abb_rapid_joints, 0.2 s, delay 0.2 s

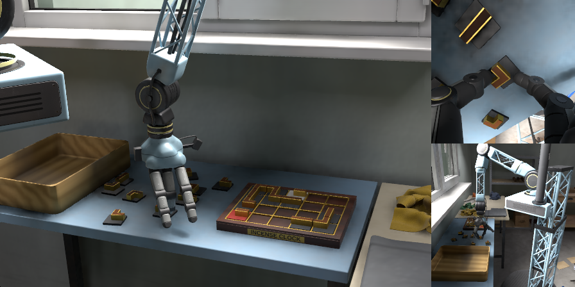R joints -2 63 22 128 63 -20 50, 462 183 32, 0 3 -100, -16 -99 -3, 32, tips 0 -29 176, 30 124 157, 0 27 178, -30 125 157. Torso joints 691. Camera -61 -992 624, 47 82 -33, 86 -51 -3
MoveAbsJ [-2.0,62.7,21.9,127.9,63.1,-20.1,50.1], vmax, fine, tool0;
g_MoveTo 32.3;
Set_thumb [0.0,-29.1,176.1];
Set_index [30.3,124.3,156.8];
Set_middle [0.0,26.6,178.1];
Set_ring [-30.3,124.5,157.1];
Set_torso [691.4];

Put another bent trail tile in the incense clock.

MoveAbsJ [-1.8,63.3,22.1,127.8,62.5,-20.6,50.5], vmax, fine, tool0;
g_MoveTo 20.7;
Set_thumb [0.0,-24.1,175.6];
Set_index [30.3,124.3,156.7];
Set_middle [0.0,20.3,177.8];
Set_ring [-30.3,124.3,157.6];
